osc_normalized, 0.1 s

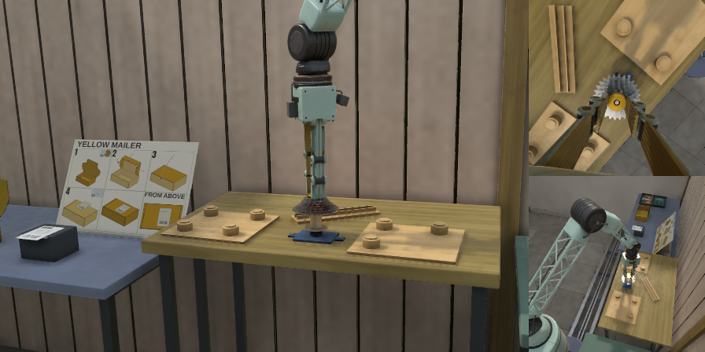R 651 -434 132, 0 0 -100, -51 86 0, 38. Base. Camera 228 912 463, 37 -90 -21, -93 -37 -4

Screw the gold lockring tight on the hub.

[0.000, 0.000, 0.000, 0.000, 0.000, -0.116, 0.68, 0.000, 0.000, 0.000]
